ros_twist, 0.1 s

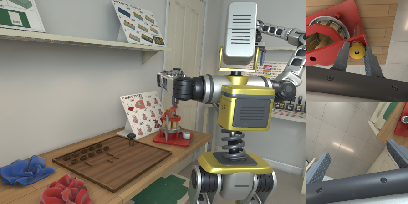R 379 -244 517, 0 0 -100, 0 100 0, 110. L 606 150 222, -1 0 -100, 58 -81 0, 29. Base. Camera -882 429 522, 98 -8 -20, -7 -100 4

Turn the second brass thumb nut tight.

right_twist: {linear: {x: 0.000, y: 0.000, z: 0.000}, angular: {x: 0.00, y: 0.00, z: 0.00}}
right_gripper: {position: 0.110}
left_twist: {linear: {x: 0.000, y: 0.000, z: 0.000}, angular: {x: 0.01, y: -0.02, z: -2.27}}
left_gripper: {position: 0.017}
cmd_vel: {linear: {x: 0.000, y: 0.000}, angular: {z: 0.00}}
